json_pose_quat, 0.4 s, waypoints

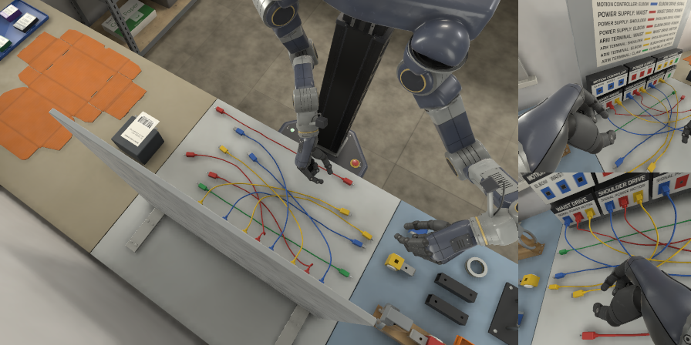R 324 121 101, 1 79 -61, 92 -24 -31, 12, tips 15 28 124, 15 66 125, 6 43 74, -10 40 66, -21 39 60. L 424 356 271, -3 -62 -79, -95 26 -17, 12, tips 14 -28 124, 15 -66 126, 6 -43 74, -10 -40 66, -22 -39 60. Base. Camera 739 180 1056, -31 -23 -92, -54 84 -3
{"right": {"position": [0.324, 0.121, 0.101], "rotation": [0.369, -0.749, -0.492, -0.246], "gripper": 0.012, "thumb": [0.015, 0.028, 0.124], "index": [0.015, 0.066, 0.125], "middle": [0.006, 0.043, 0.074], "ring": [-0.010, 0.040, 0.066], "little": [-0.021, 0.039, 0.060]}, "left": {"position": [0.424, 0.356, 0.271], "rotation": [0.201, 0.552, -0.768, 0.256], "gripper": 0.012, "thumb": [0.014, -0.028, 0.124], "index": [0.015, -0.066, 0.126], "middle": [0.006, -0.043, 0.074], "ring": [-0.010, -0.040, 0.066], "little": [-0.022, -0.039, 0.060]}, "base": [0.000, 0.000, 0.000]}

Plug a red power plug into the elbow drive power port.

{"right": {"position": [0.275, 0.144, 0.093], "rotation": [0.255, -0.691, -0.636, -0.232], "thumb": [0.015, 0.027, 0.124], "index": [0.014, 0.065, 0.125], "ring": [-0.010, 0.040, 0.065]}, "left": {"gripper": 0.011, "thumb": [0.014, -0.027, 0.124], "little": [-0.021, -0.039, 0.059]}}
